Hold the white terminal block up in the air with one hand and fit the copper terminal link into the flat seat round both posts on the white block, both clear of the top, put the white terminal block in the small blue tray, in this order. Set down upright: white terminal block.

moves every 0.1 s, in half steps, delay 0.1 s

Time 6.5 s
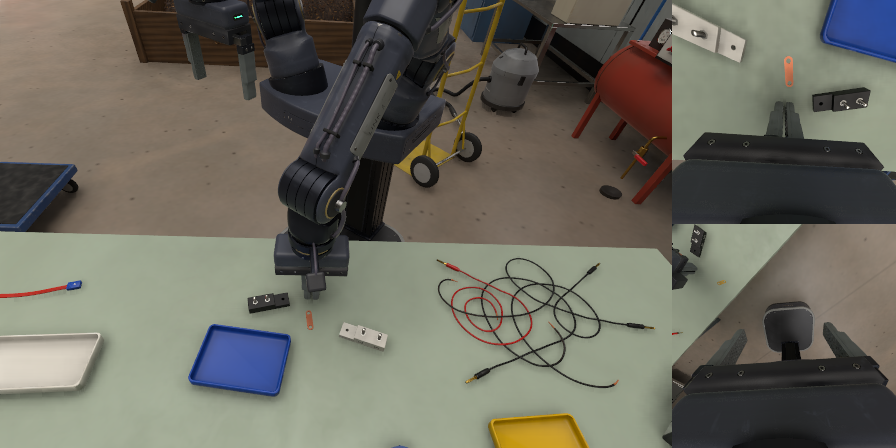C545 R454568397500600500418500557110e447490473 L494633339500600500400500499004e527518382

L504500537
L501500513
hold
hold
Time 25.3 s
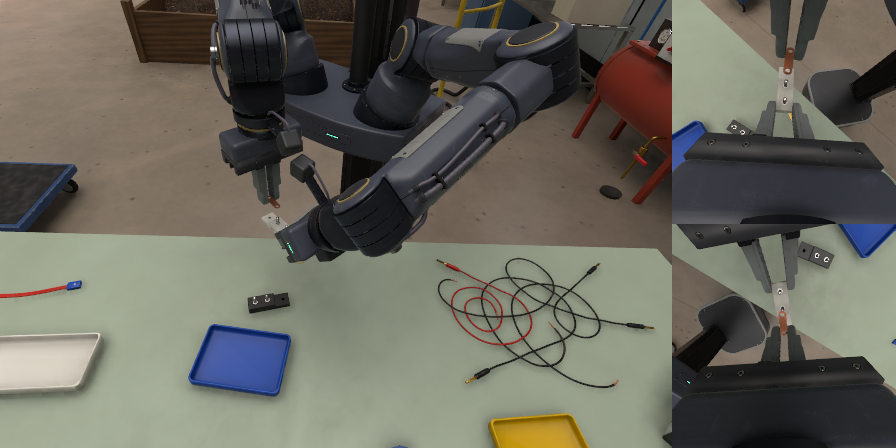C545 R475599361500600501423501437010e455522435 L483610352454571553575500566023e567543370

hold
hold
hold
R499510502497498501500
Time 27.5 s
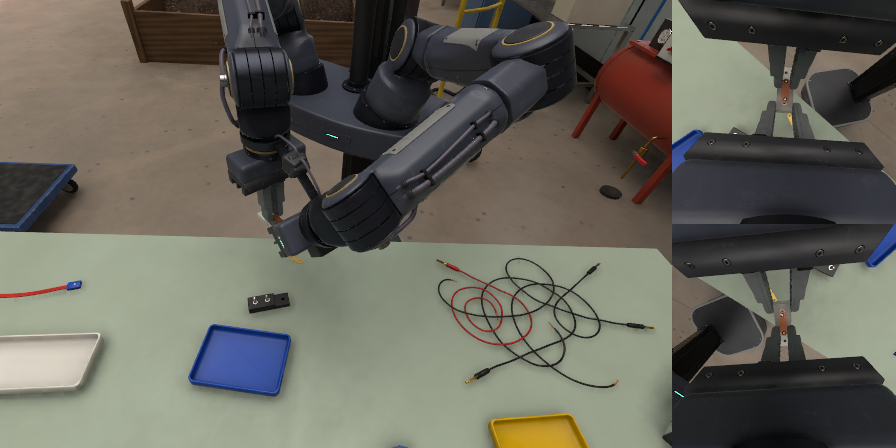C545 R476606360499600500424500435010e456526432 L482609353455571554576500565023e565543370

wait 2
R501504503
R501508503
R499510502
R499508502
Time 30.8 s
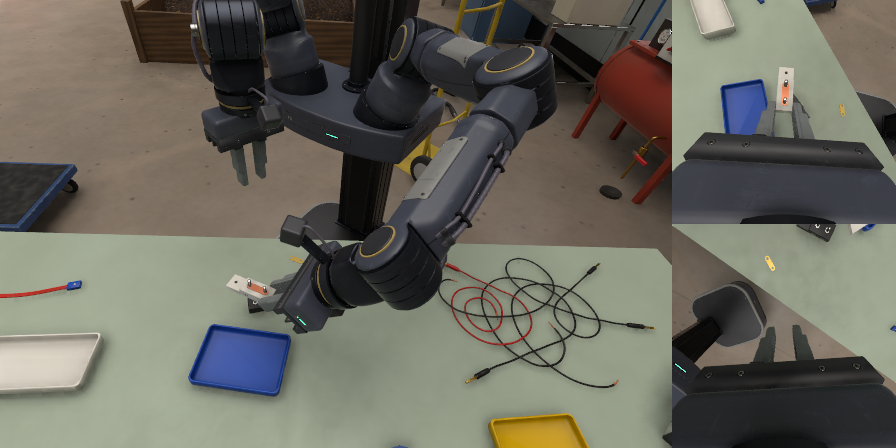C545 R467596371500600500424500435024e447512443 L479612320434570527537500593023e561550367

L497536440500468500500
L498546460499476502500
L498542482499484502500
L499526494
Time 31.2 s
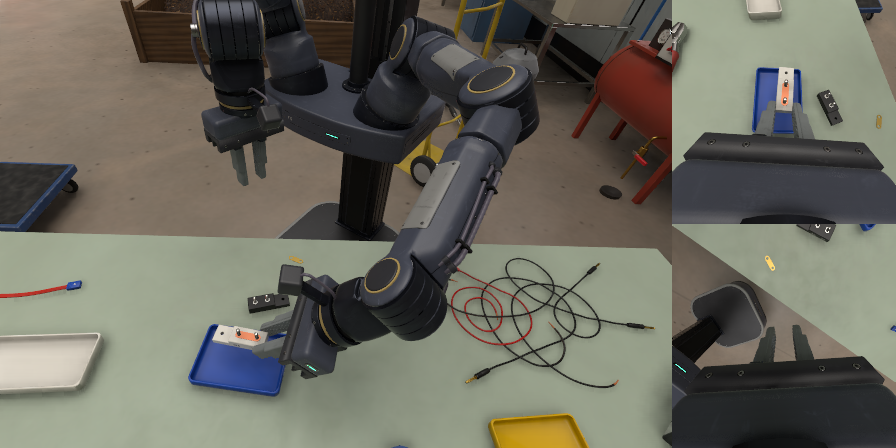C545 R467596371499600500424500435024e447513443 L478619307430570512516499599023e557556366

L499512502
L501502503498498499500
hold
hold
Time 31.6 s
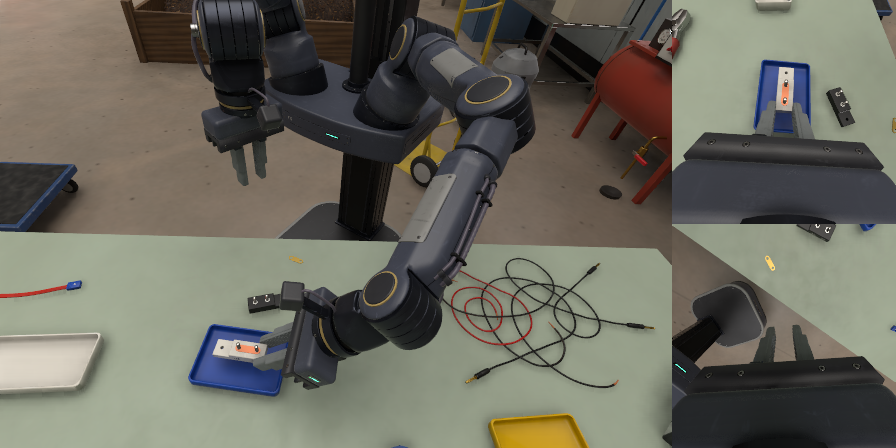C545 R467596371500600500424500435024e447512443 L478624306429570509513500599023e558558365

L499504502
L499510502
L498520503
L499524504
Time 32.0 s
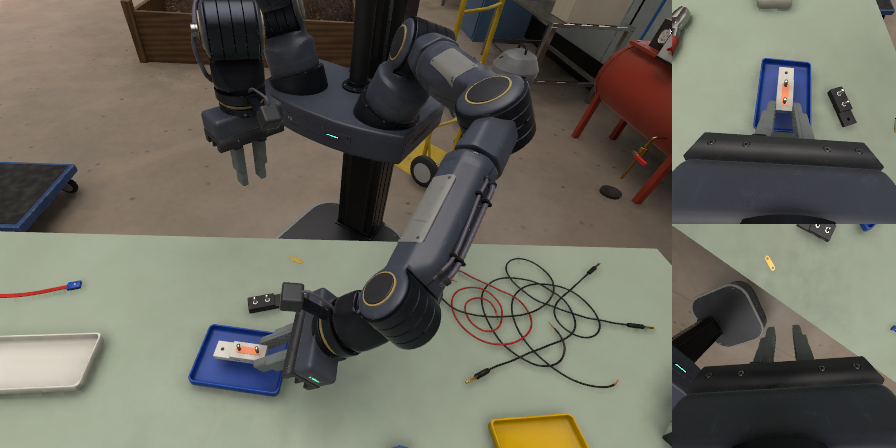C545 R467596371500600500424500435024e447513443 L478625306429570509512500599023e557559365

L501522503
L502514501
hold
L498500503
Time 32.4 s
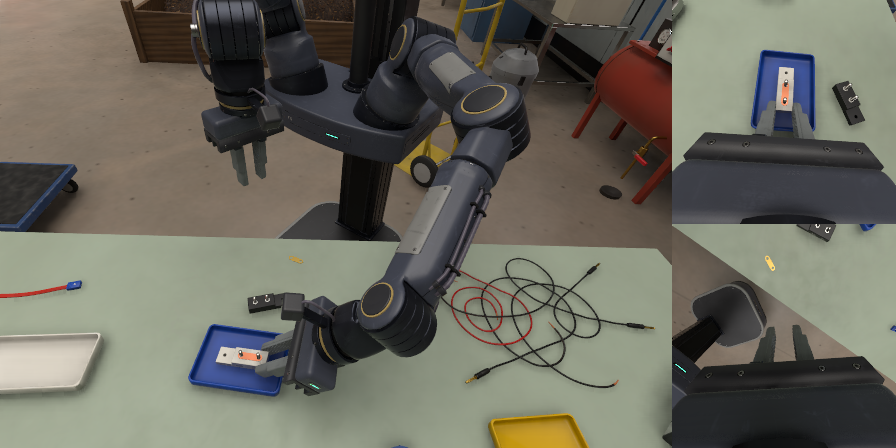C545 R467596371500600500424500435024e447513443 L478629306429570509512500599023e557562365

hold
hold
L499500504500500500515
hold
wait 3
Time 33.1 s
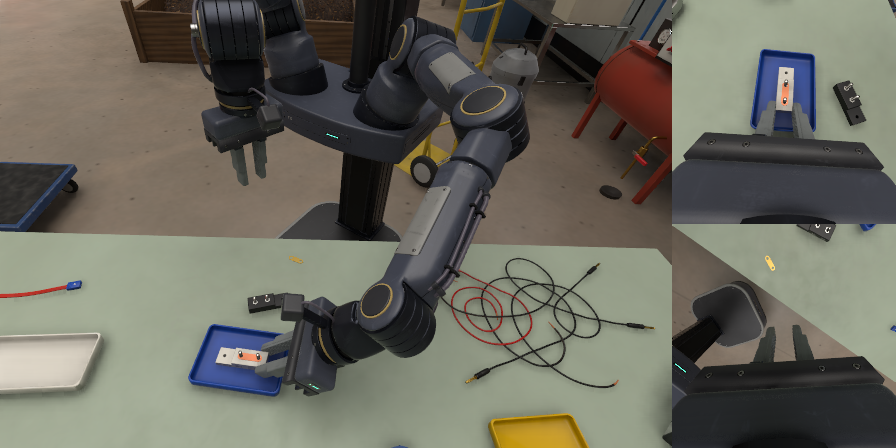C545 R467596371500600500424500435024e447513443 L478630306429570509512500599024e557562365

hold
L501494503
L506486502
L512472501
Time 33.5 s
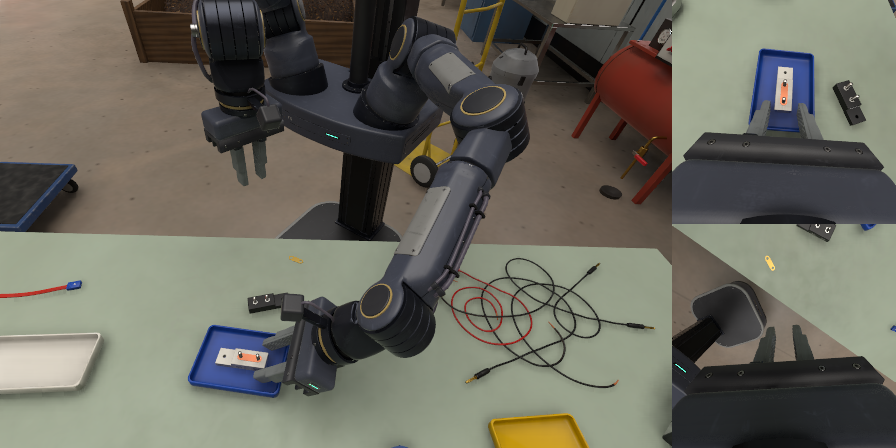C545 R467596371500600500424500435024e447513443 L478629306429570509512500599038e557562365

L517448500
L523426499
L522414500e520458509
L516416501
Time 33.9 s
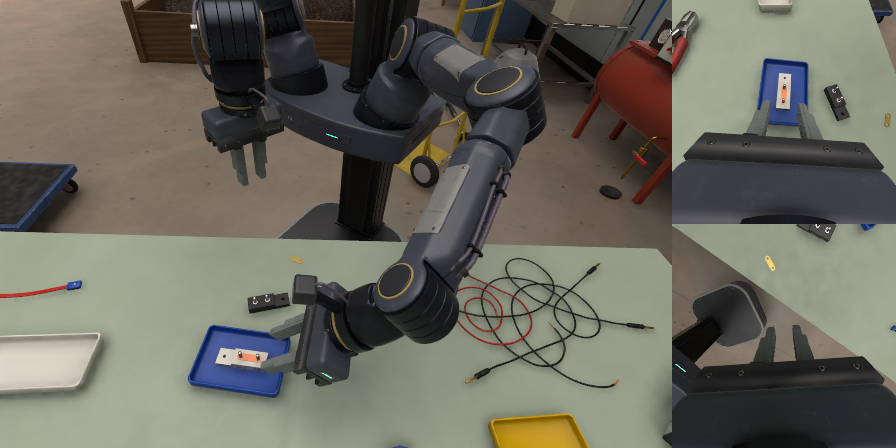C545 R467596371500600500424500435024e447513443 L482618306429570509512500599038e560556366

L511432502
L505456503
L502480504
hold
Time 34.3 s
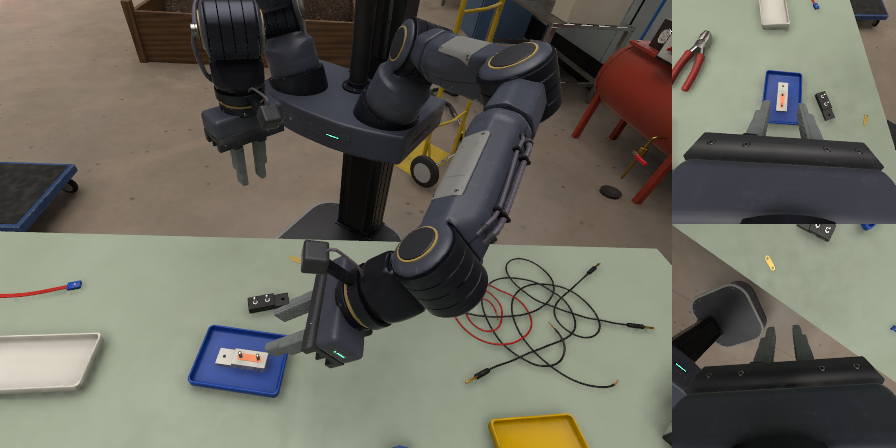C545 R467596371500600500424500435024e447513443 L484606306429570509512500599038e563548368

hold
hold
hold
hold
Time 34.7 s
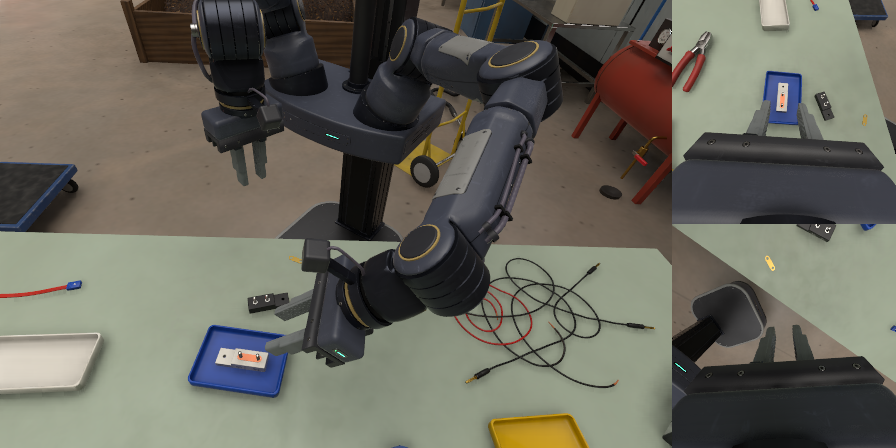C545 R467596371500600500424500435024e447513443 L484606305429570509512500599038e563548368

hold
hold
hold
hold
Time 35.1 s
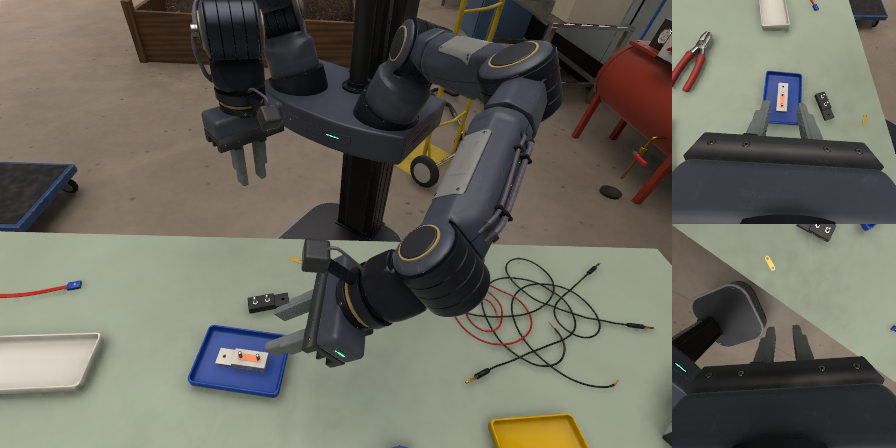C545 R467596371500600500424500435024e447513443 L484606305429570509512500599038e563548368

done
